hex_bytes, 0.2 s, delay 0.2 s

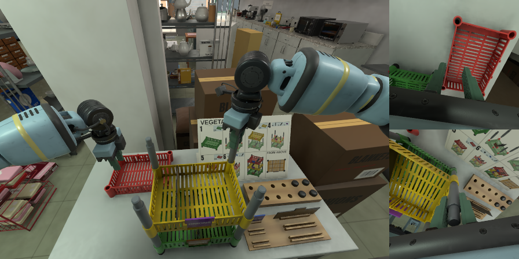R 123 325 332, 0 100 0, 65 0 76, 21. L -275 453 355, -1 100 0, -9 0 100, 32. Base. Head -7 40. Camera 657, 0 64 77, 100 0 0

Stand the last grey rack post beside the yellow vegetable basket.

8007FF83D800800800FFF800800800800800800B62800800800800800
